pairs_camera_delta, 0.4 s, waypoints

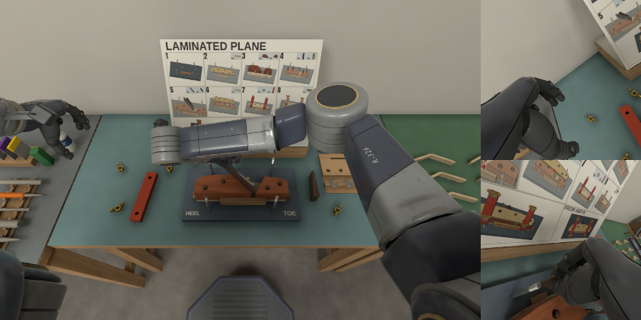R -42 4 663, 11 53 84, 71 -63 31, 0, tips 14 39 124, 22 52 125, 5 53 125, -10 43 56, -22 42 51. L -375 -47 534, 0 54 84, 0 84 -54, 67, tips 15 -6 125, 24 -88 125, 7 -88 126, -10 -41 66, -22 -39 60. Base. Head 0 57. Camera 667, 0 -54 -84

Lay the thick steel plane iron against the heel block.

R: position x=-1 y=+18 z=+25 rotation rx=-0.1 ry=-0.3 rz=+0.0 thumb thumb_x=+5 thumb_y=+32 thumb_z=-17 index index_x=-3 index_y=-18 index_z=-9 middle middle_x=+0 middle_y=-16 middle_z=-9 ring ring_x=+0 ring_y=-1 ring_z=+0 little little_x=+1 little_y=-2 little_z=+2 | L: position x=+0 y=+0 z=+0 rotation rx=-0.4 ry=-0.8 rz=+0.1 thumb thumb_x=+1 thumb_y=+0 thumb_z=+0 index index_x=+0 index_y=-1 index_z=+0 middle middle_x=+0 middle_y=-1 middle_z=+0 ring ring_x=+0 ring_y=+0 ring_z=-1 little little_x=+0 little_y=+0 little_z=+0 | base forward=+0 left=+0 turn_left=+0.0
